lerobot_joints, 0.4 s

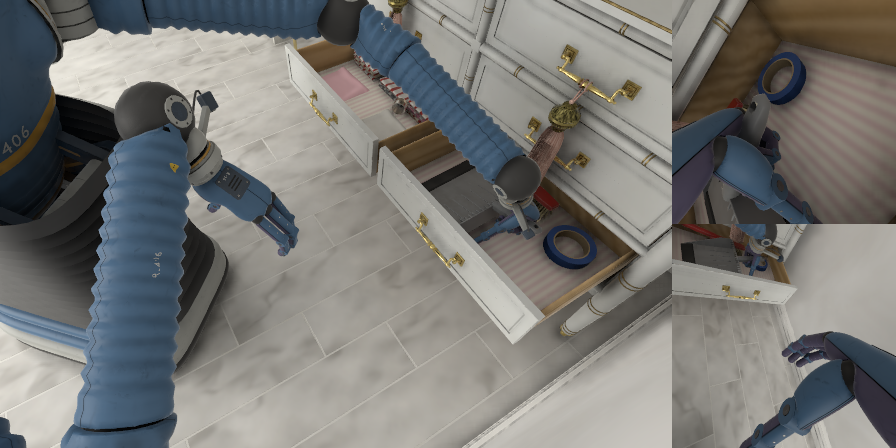R joints 97 28 -67 138 56 -116 100, 537 4 585, -20 9 -98, 98 -9 -20, 116, tips 15 -27 139, 23 111 142, 6 111 142, -11 112 137. L joints 108 29 -102 60 66 -65 75, 1013 277 305, -23 -11 -97, -80 -55 25, 45, tips 11 29 137, 21 -33 67, 6 -30 68, -3 -15 70. Torso joints 15. Camera 790 -312 1108, -18 55 -82, 96 26 -3
{"right_j1.pos": 96.7, "right_j2.pos": 27.7, "right_j3.pos": -67.1, "right_j4.pos": 137.9, "right_j5.pos": 56.1, "right_j6.pos": -115.8, "right_j7.pos": 100.0, "right_grip.pos": 100, "right_thumb_x.pos": 15.1, "right_thumb_y.pos": -27.1, "right_thumb_z.pos": 138.7, "right_index_x.pos": 23.0, "right_index_y.pos": 110.8, "right_index_z.pos": 142.2, "right_middle_x.pos": 6.0, "right_middle_y.pos": 111.0, "right_middle_z.pos": 142.1, "right_ring_x.pos": -10.5, "right_ring_y.pos": 111.6, "right_ring_z.pos": 137.4, "left_j1.pos": 108.4, "left_j2.pos": 29.0, "left_j3.pos": -101.8, "left_j4.pos": 60.5, "left_j5.pos": 65.7, "left_j6.pos": -64.8, "left_j7.pos": 75.4, "left_grip.pos": 39, "left_thumb_x.pos": 10.6, "left_thumb_y.pos": 28.7, "left_thumb_z.pos": 137.5, "left_index_x.pos": 20.5, "left_index_y.pos": -33.3, "left_index_z.pos": 66.8, "left_middle_x.pos": 6.0, "left_middle_y.pos": -30.0, "left_middle_z.pos": 67.6, "left_ring_x.pos": -2.9, "left_ring_y.pos": -14.5, "left_ring_z.pos": 70.2, "t1.pos": 14.9}

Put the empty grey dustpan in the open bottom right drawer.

{"right_j1.pos": 96.7, "right_j2.pos": 27.7, "right_j3.pos": -67.2, "right_j4.pos": 137.9, "right_j5.pos": 56.1, "right_j6.pos": -115.8, "right_j7.pos": 100.0, "right_grip.pos": 100, "right_thumb_x.pos": 15.0, "right_thumb_y.pos": -27.0, "right_thumb_z.pos": 138.7, "right_index_x.pos": 23.1, "right_index_y.pos": 110.7, "right_index_z.pos": 142.2, "right_middle_x.pos": 6.1, "right_middle_y.pos": 110.9, "right_middle_z.pos": 142.1, "right_ring_x.pos": -10.6, "right_ring_y.pos": 111.5, "right_ring_z.pos": 137.5, "left_j1.pos": 108.4, "left_j2.pos": 29.2, "left_j3.pos": -102.4, "left_j4.pos": 61.4, "left_j5.pos": 63.8, "left_j6.pos": -64.4, "left_j7.pos": 76.9, "left_grip.pos": 40, "left_thumb_x.pos": 10.5, "left_thumb_y.pos": 28.1, "left_thumb_z.pos": 138.2, "left_index_x.pos": 18.8, "left_index_y.pos": -34.3, "left_index_z.pos": 67.5, "left_middle_x.pos": 5.0, "left_middle_y.pos": -31.2, "left_middle_z.pos": 68.0, "left_ring_x.pos": -1.6, "left_ring_y.pos": -12.6, "left_ring_z.pos": 67.5, "t1.pos": 15.1}
